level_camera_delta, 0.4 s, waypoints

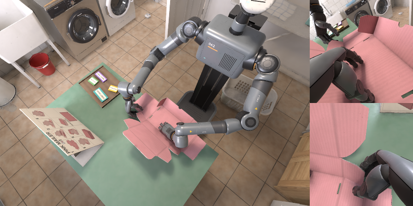R -118 1063 432, 67 74 -5, -65 56 -52, 36, tips 17 21 124, 26 74 125, 6 73 125, -15 73 121. L 91 1105 314, 9 99 14, 73 3 -69, 80, tips 17 1 124, 28 -95 125, 6 -95 124, -17 -95 121. Base. Camera 1124, -1 91 42, 100 1 0

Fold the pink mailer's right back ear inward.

R548480489489501518499t500500500i500499500m500500500r500500500 L503513500501500499485t498492500i500500500m500505502r500500500 B500500500
